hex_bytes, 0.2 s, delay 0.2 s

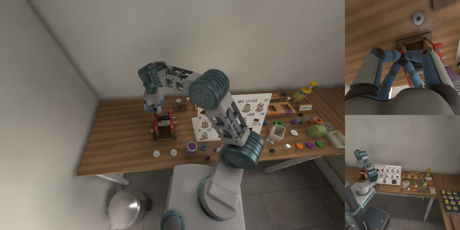R -105 603 464, 0 100 0, 57 1 -82, 19, tips 0 -19 157, 19 0 157, 0 18 157, -18 0 156. Base. Head 10 55. Camera 767, 0 82 57, 100 0 0

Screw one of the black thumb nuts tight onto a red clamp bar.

803804803800805CF2F9E800800800800800800800800800800800800800800800800800
